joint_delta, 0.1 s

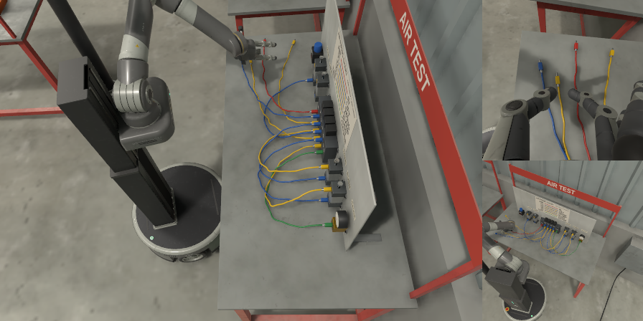R joints -76 62 -60 117 98 74 -59, 554 367 118, 28 56 -78, 95 -29 12, 20, tips 0 -23 176, 30 125 157, 0 21 178, -30 123 159. Torso joints 865. Base. Camera 342 -923 1368, 3 50 -87, 97 -21 -8

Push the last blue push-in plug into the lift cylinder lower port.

R558509547443435563453499t500500500m500500499r500503497
